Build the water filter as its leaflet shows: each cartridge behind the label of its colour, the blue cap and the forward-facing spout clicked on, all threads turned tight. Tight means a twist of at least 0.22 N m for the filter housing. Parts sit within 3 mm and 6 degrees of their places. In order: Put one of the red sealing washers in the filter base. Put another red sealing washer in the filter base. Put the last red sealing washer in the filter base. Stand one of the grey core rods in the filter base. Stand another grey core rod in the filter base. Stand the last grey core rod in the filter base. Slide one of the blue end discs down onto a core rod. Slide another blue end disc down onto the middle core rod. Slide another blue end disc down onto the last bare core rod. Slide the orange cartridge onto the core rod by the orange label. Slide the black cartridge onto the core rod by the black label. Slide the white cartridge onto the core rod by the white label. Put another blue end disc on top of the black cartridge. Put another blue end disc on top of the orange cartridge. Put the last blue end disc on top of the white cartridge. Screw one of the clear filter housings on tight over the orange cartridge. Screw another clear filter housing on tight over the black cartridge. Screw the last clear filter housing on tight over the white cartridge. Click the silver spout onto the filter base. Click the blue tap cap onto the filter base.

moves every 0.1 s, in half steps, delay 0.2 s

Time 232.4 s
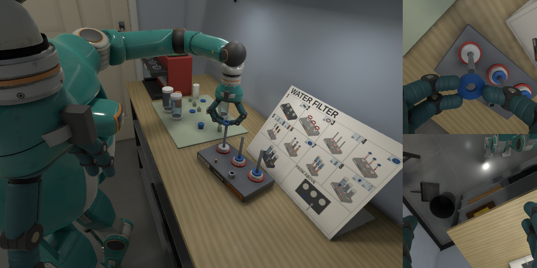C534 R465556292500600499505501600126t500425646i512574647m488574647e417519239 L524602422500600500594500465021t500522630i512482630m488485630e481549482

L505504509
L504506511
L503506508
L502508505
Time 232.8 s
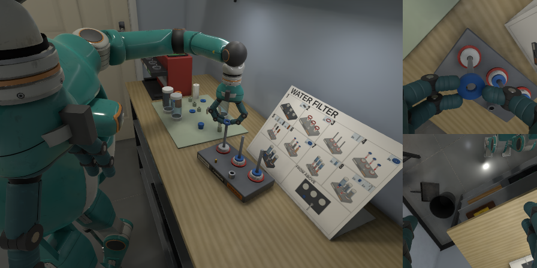C534 R465556292500600499505501600126t500425646i512574647m488574647e417519239 L525603424500600500594500465021t500522630i512482630m488485630e480549483

L501510503
L500512500
L500510500
L500510500
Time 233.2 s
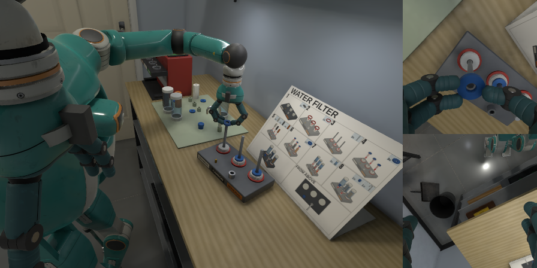C534 R465556292500600499505501600126t500425646i512574647m488574647e417519239 L525605425500600500594500465021t500522630i512482630m488485630e480550484

L500510500
hold
hold
hold
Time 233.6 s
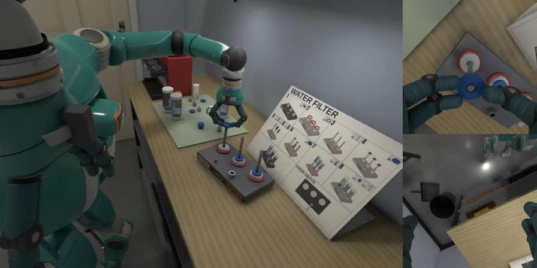C534 R465556292500600499505501600126t500425646i512574647m488574647e417519239 L525607425500600500594500465021t500522630i512482630m488485630e480551484

L498524499498500495500
L496548498496500489500
L496568500495500487500
L498576499495500487500
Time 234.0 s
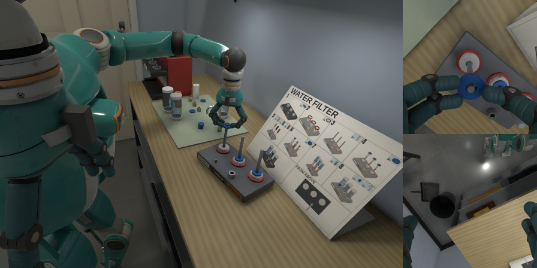C534 R465555292500600499505501600126t500425646i512574647m488574647e417519239 L525609425501600499594498465021t500522630i512482630m488485630e479552484

L500568500
L500550500t500496498i500503500m500502500e497516501
L500528500t500499499i500501500m500501500
Lt500501500i500499500m500499500
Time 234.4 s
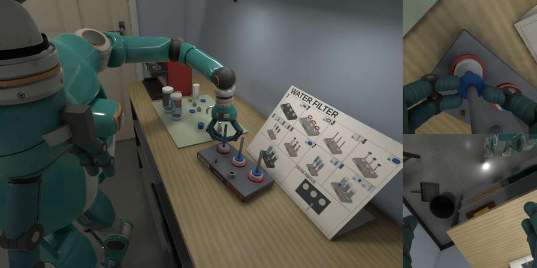C534 R465556292500600499505501600126t500425646i512574647m488574647e417520239 L525623424509600496593490466021t500522630i512482630m488485630e476559487

L500500500t500503500i500498500m500498500
Lt500504500i500496500m500496500
Lt500506500i500494500m500491500
Lt500503500
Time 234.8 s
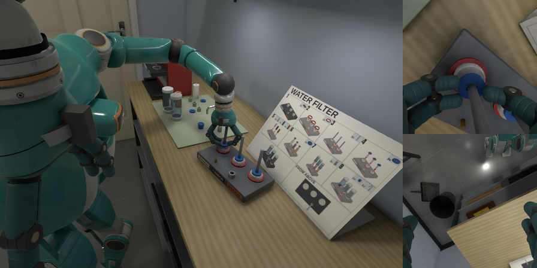C534 R465555292500600499505501600126t500425646i512574647m488574647e417520239 L525627424509599496593490466023t500523630i512481631m488484631e476560487

Lm500494500
hold
Lt500499500
L500496500
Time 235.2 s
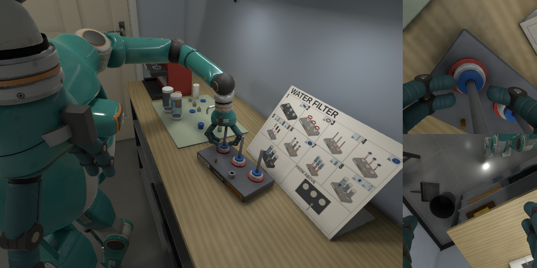C534 R465556292500600499505501600126t500425646i512574647m488574647e417520239 L525627424509599496593490466034t500527630i512475631m488476631e476560487

L500474500
L500450500
L500436500
L500432500
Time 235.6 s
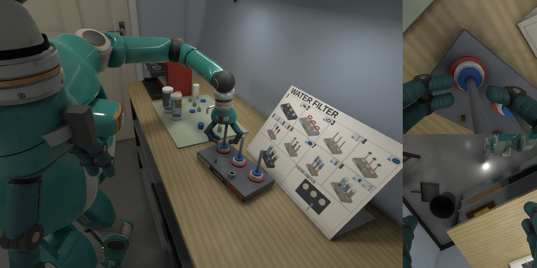C534 R465556292500600499505501600126t500425646i512574647m488574647e417520239 L525623424509599496593490466034t500527630i512475631m488475631e476559487

L500428500
L498426504
L491430518500504500500
L480436537502508501500t500504500i500496500m500496500
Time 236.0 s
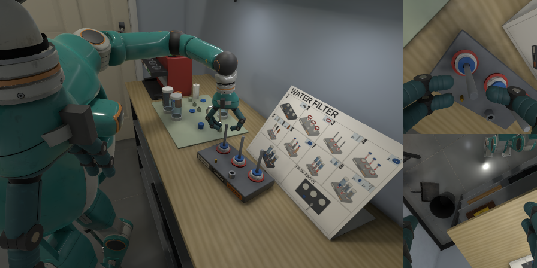C534 R465556292500600499505501600126t500425646i512574647m488574647e417520239 L525609425510599496593490466034t500526630i512475631m488475631e476552488

L465454570501512503500t500505500i500495500m500494500
L454476593501516503500m500495500
L446496609501518503500
L443506610501520503500
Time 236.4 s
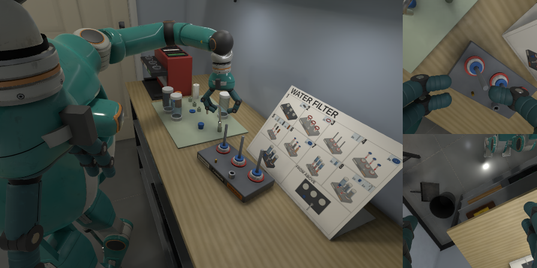C534 R465556292500600500505500600126t500425646i512574647m488574647e417520239 L519597436509600496591491459041t500530630i512471631m488471631e470545494

L443512612503520504500
L444516613503520504500
L444516613503518504500
L444516613503518504500
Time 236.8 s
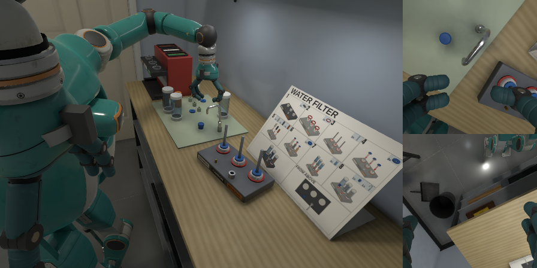C534 R465556292500600500505500600126t500425646i512574647m488574647e417520239 L507598459506600497584493446044t500532630i512470631m488470631e448537507

L443516612503520504500
L442516614503520504500
L444516615503520504500
L444516613504520502500e443462489
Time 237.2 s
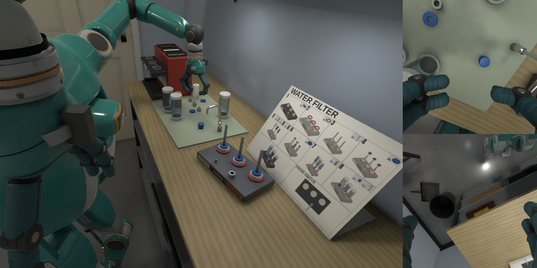C534 R465556292500600499505501600126t500425646i512574647m488574647e417520239 L495602483503600497576496435044t500532630i512470631m488470631e427525510

L443520610504520502500
L443526610504520502500
L448540601503518504500
L455550590504516502500
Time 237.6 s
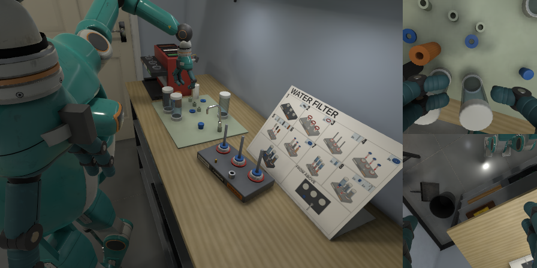C534 R465555292500600499505501600126t500425646i512574647m488574647e417519239 L482606507502600498566498425044t500532630i512470631m488470631e415516507

L470554559504512502500
L484552530
L495532511
hold
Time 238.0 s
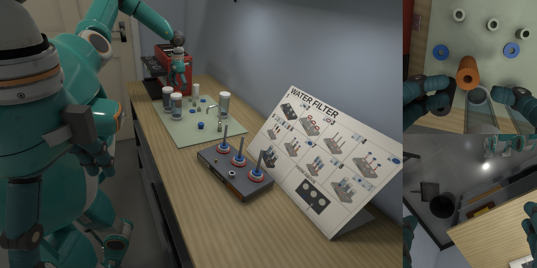C534 R465556292500600499505501600126t500425646i512574647m488574647e417519239 L474616523500600500558500418044t500532630i512470631m488470631e414516507

hold
hold
L502514496
L502528492
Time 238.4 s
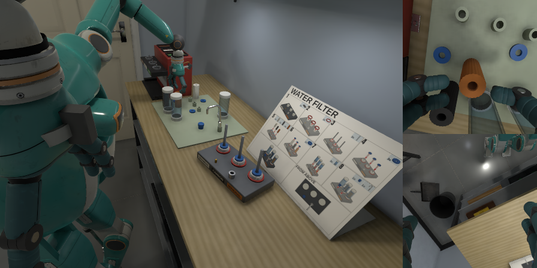C534 R465555292500600499505501600126t500425646i512574647m488574647e417519239 L474619524500600500558500418044t500532630i512470631m488470631e415517508

L501534494
L502530496
L500518500
L500508500
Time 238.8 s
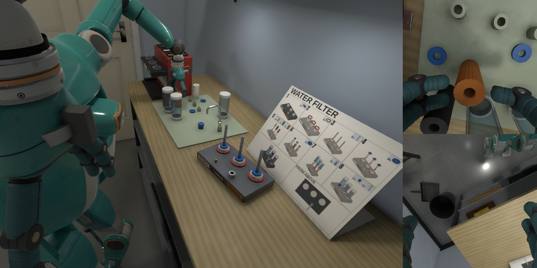C534 R465556292500600499505501600126t500425646i512574647m488574647e417519239 L474624523500600500558500418044t500532630i512470631m488470631e417519509

hold
L500500500t500498500i500505500m500505500
hold
Lt500494500i500505500m500505500
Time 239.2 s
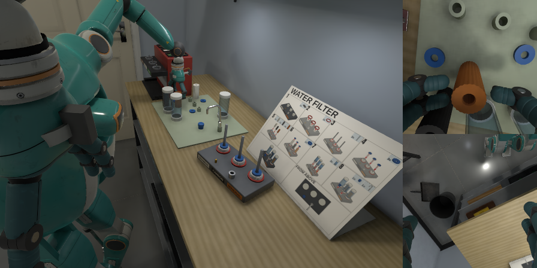C534 R465555292500600499505501600126t500425646i512574647m488574647e417519239 L474626523500600500558500418044t500531630i512470631m488470631e418520509

Li500505500m500505500
Lt500495500i500505500m500505500
Li500505500m500505500
Lt500497500i500505500m500505500
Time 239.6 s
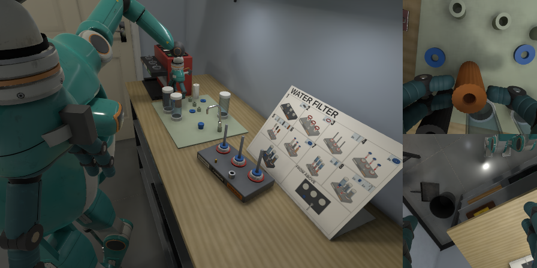C534 R465556292500600499505501600126t500425646i512574647m488574647e417519239 L474626523500600500558500418033t500526630i512476631m488476631e418520509

Li500505500m500505500
Lt500502499i500500499m500505499
Lt500499498i500502499m500501499
Lt500496497i500503498m500502498
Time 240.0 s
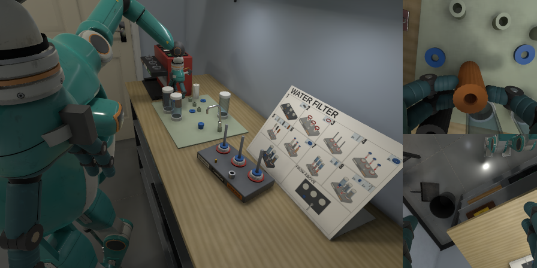C534 R465556292500600499505501600126t500425646i512574647m488574647e417519239 L474626523500600500558500418026t500524631i512480631m488481631e418520509

Lt500494498i500504499
hold
L500496500t500495499i500505499m500504499
L500492500i500505498
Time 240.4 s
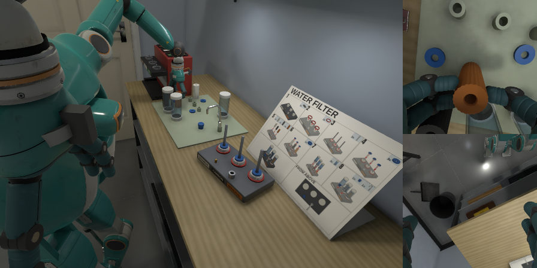C534 R465556292500600499505501600126t500425646i512574647m488574647e417519239 L474626523500600500558500418025t500524629i512481631m488481630e418520509

L500486500
L500484500
L500488500
hold
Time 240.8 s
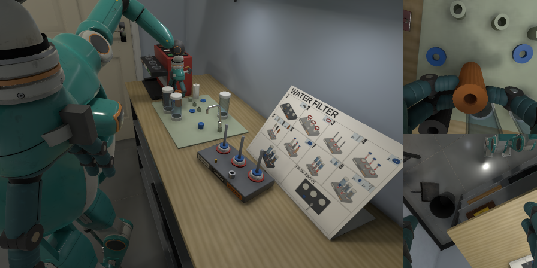C534 R465556292500600499505501600126t500425646i512574647m488574647e417519239 L474624523500600500558500418025t500524629i512481631m488481631e418519509

hold
hold
L502472496
L504444491
L509422480500498500500
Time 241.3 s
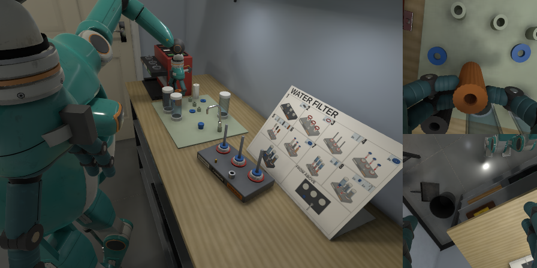C534 R465556292500600499505501600126t500425646i512574647m488574647e417519239 L474623523500600500558500418025t500524629i512481631m488481631e417519509

L515412467500496500500e472480489
L525414452500494500500
L534422437498492499500i500506497
L542432420497490501500t500494498i500507497m500505498
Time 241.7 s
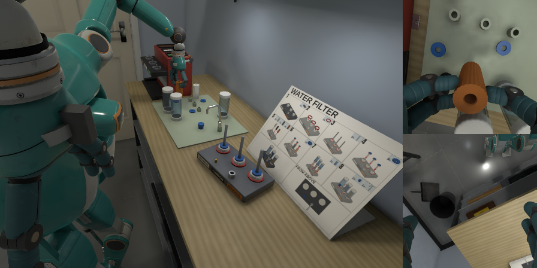C534 R465556292500600499505501600126t500425646i512574647m488574647e417519239 L476608519500600501559500419025t500524629i512481631m488481631e412514506

L547440409499488502500
L551450400499488502500
L554456395498488499500
L554468395498488499500i500507496
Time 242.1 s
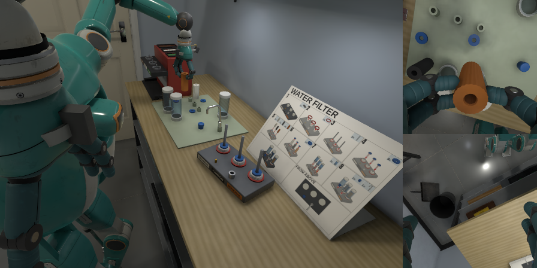C534 R465555292500600499505501600126t500425646i512574647m488574647e417519239 L485593503500600500565500424025t500524629i512481631m488482631e413514506

L556472391499486502500
L558478390499486502500
L558482390498486499500e613562489
L556486391498486499500
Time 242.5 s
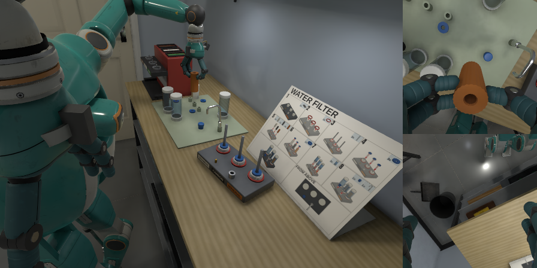C534 R465555292500600499505501600126t500425646i512574647m488574647e417519239 L496585480500600500571500430025t500524629i512481631m488482631e428524510

L557488390500486500500
L557492388500486500500
L557494388500486500500
L557494390500486500500e599512425
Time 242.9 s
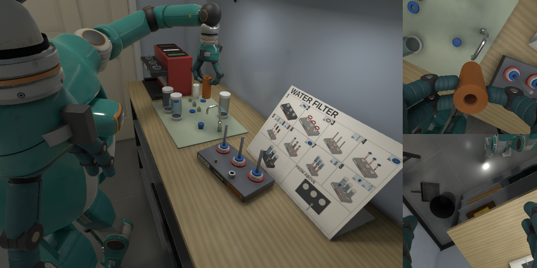C534 R465555292500600499505501600126t500425646i512574647m488574647e417519239 L509582457500600500578500438025t500524629i512481631m488482631e453536505

L557494390500486500500e588494418
L557492390498486499500e579490413
L557492390498486499500e568478408
L556498391500488500500e564480402
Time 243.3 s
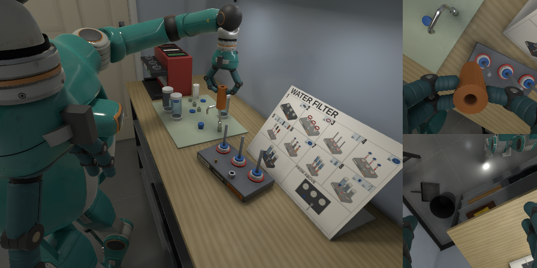C534 R465556292500600499505501600126t500425646i512574647m488574647e417520239 L521580433499600501584501446025t500524629i512481631m488482631e475540489

L556492391501488498500
L557498390499486497500
L556500391499486497500
L551518400499488497500
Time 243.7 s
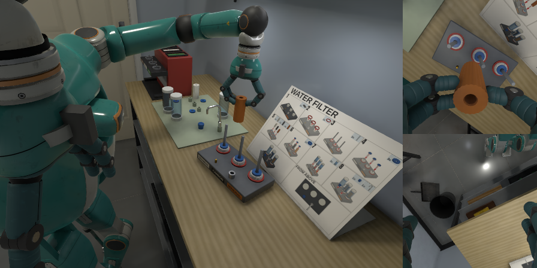C534 R465556292500600499505501600126t500425646i512574647m488574647e417520239 L533579410499600501589501455025t500524629i512481631m488482631e489536467

L545534415499490497500
L531544444498492499500
L516544470
L506530492
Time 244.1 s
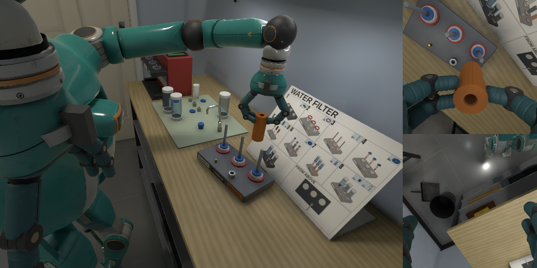C534 R465556292500600499505501600126t500425646i512574647m488574647e417520239 L544582388500600500593500463025t500524629i512481631m488482631e496537444

hold
hold
hold
hold
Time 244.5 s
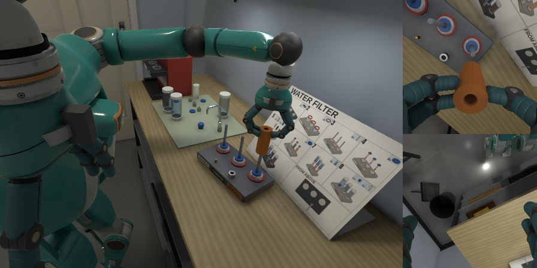C534 R465555292500600499505501600126t500425646i512574647m488574647e417520239 L546589384500600500594500465025t500524629i512481631m488482631e497540439

L503500504
L505500509
L504500511
L504502511
L505502509
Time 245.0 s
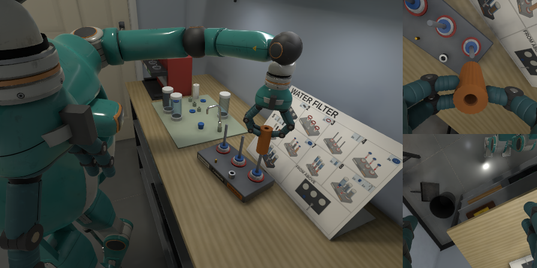C534 R465556292500600499505501600126t500425646i512574647m488574647e417520239 L547589385500600500594500465025t500524629i512481631m488482631e497540440

L505502509
L504502511
L504502511
L504502511t500494499i500508495m500506497
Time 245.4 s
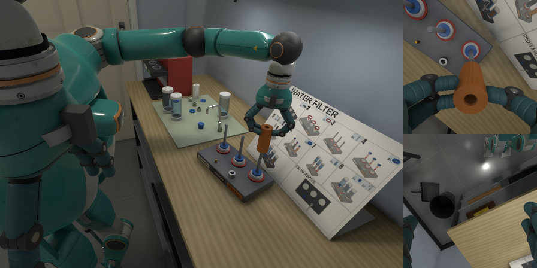C534 R465556292500600499505501600126t500425646i512574647m488574647e417520239 L548589387500600500594500465025t500524629i512481631m488482631e497540441

L505504509
L503506508
L504506506
L503508504
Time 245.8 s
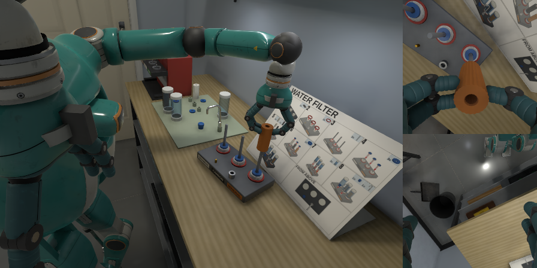C534 R465555292500600499505501600126t500425646i512574647m488574647e417520239 L549590389500600500594500465025t500524630i512481630m488482630e497541442

L500510500
L498512499
L500512500
L500512500
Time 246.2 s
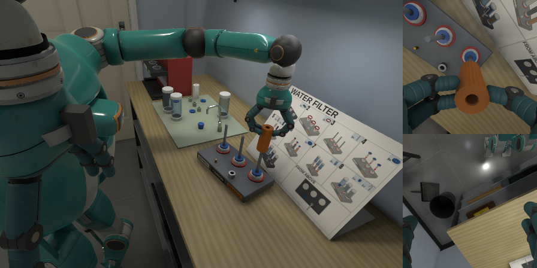C534 R465556292500600499505501600126t500425646i512574647m488574647e417520239 L549591390500600500594500465025t500524630i512481630m488482630e497542443

L500510500
hold
hold
hold
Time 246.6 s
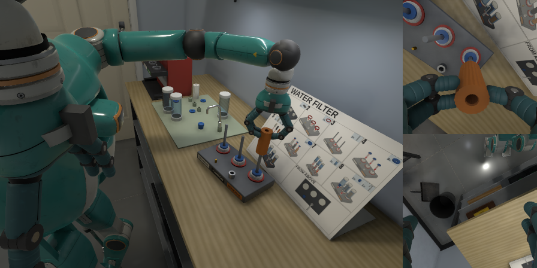C534 R465556292500600499505501600126t500425646i512574647m488574647e417520239 L549594390500600500594500465025t500524630i512481630m488482630e497543443

L499522497502500501500
L500548496
L502570496503500504500
L502576501
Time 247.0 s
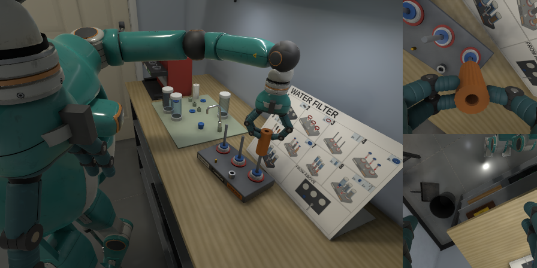C534 R465555292500600499505501600126t500425646i512574647m488574647e417520239 L549595390500600500594500465025t500524630i512481630m488482630e497544443

L500570500
L500552500499500502500t500495498i500505497m500503498
L500526500t500498499i500502499m500501499
L500508500500500500500t500501500i500499500m500499500
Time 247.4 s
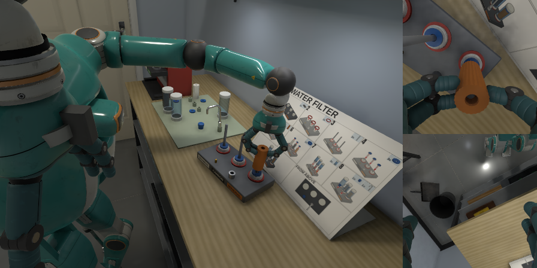C534 R465556292500600499505501600126t500425646i512574647m488574647e417520239 L549611390498600501594502465025t500524630i512482630m488482630e497551441

Lt500503500i500498500m500498500
Lt500504500i500497500m500497500
Lt500505501i500496500m500496500
Lt500504500i500493500m500492500
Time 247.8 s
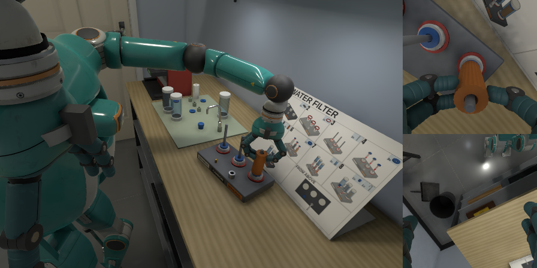C534 R465555292500600499505501600126t500425646i512574647m488574647e417520239 L549614390498600501594503465028t500526630i512480630m488481631e497553441

Lt500501499
L500496500
L500474500
L496450503
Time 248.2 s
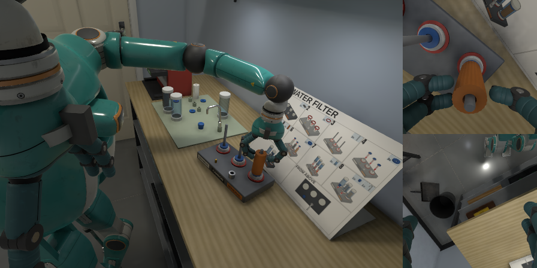C534 R465556292500600499505501600126t500425646i512574647m488574647e417520239 L549614390498600501594503465039t500530630i512474631m488474631e497553441

L489434515
L478434532t500502500i500497500m500497500
L462446557
L446462581
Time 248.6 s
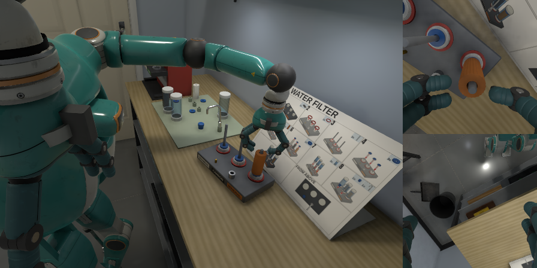C534 R465556292500600499505501600126t500425646i512574647m488574647e417520239 L548605391498600501594502465040t500529629i512472631m488472631e497549443

L437480596
L432492601500500500500
L430502602
L430502602
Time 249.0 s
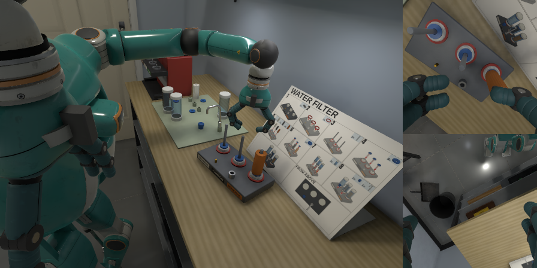C534 R465556292500600500505500600126t500425646i512574647m488574647e417520239 L538596407499600501594502465044t500531629i512470631m488470631e492544463

L432504603499500502500
L432504603
L432504601
L432504601
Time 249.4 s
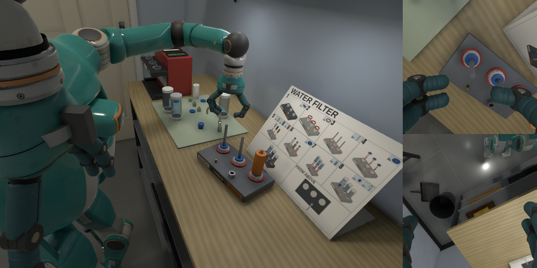C534 R465556292500600500505500600126t500425646i512574647m488574647e417520239 L523597428499600501594501465044t500531629i512470631m488469631e478543486

L432504601500500500500
L432504601
L432504601
L432504601
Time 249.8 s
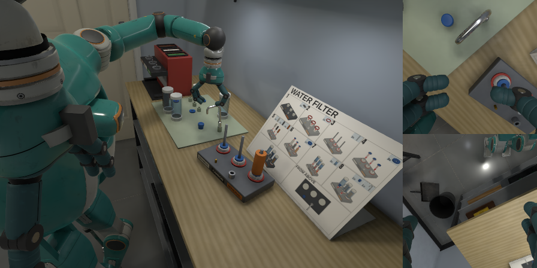C534 R465556292500600500505500600126t500425646i512574647m488574647e417520239 L508597450499600501594501465044t500531629i512470631m488469631e457538503

L433502599
L432502601500502500500
L432504601
L431504600e401448484
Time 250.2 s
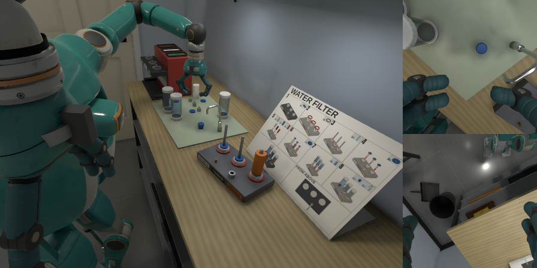C534 R465556292500600500505500600126t500425646i512574647m488574647e417520239 L494598471499600500594501465044t500531629i512470631m488469631e432527510

L432502601
L434502602
L432508603
L431512600501500498500
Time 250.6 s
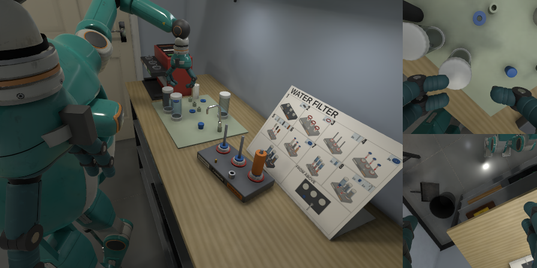C534 R465556292500600499505501600126t500425646i512574647m488574647e417520239 L479599493500600500593500464044t500531629i512470631m488469631e410515507

L434524597
L441538587e478500496
L456556565e497510507
L475566539e515514511
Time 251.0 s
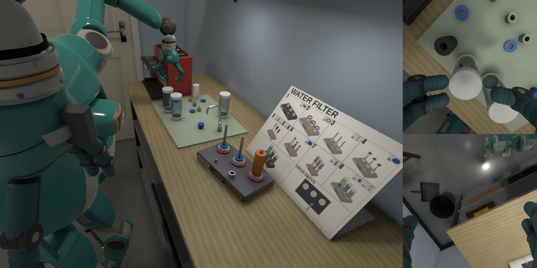C534 R465555292500600499505501600126t500425646i512574647m488574647e417520239 L464602514501600500593499464044t500531629i512470631m488469631e399509502

L490566517e526516515
L496554505502500501500
L500530500
hold
